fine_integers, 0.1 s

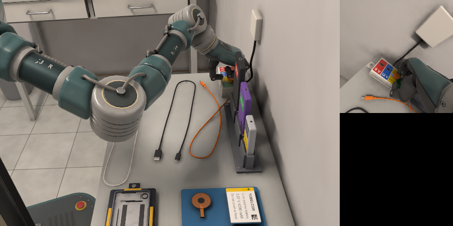R 645 -157 39, 4 2 -100, 97 -25 4, 15, tips 17 27 106, 17 70 108, 6 44 74, -10 40 66, -22 39 60. Base. Camera 253 -896 597, 22 75 -63, 94 -33 -6
64503,-15717,3884,24774,19123,721,1550,1684,2652,10632,1682,7029,10762,647,4374,7431,-965,4030,6631,-2159,3882,5966,0,0,0

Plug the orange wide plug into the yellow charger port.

63651,-15454,3211,24326,20172,457,1462,1667,2585,10569,1642,6819,10916,595,4375,7443,-966,4031,6637,-2120,3858,5909,-26,-6,0
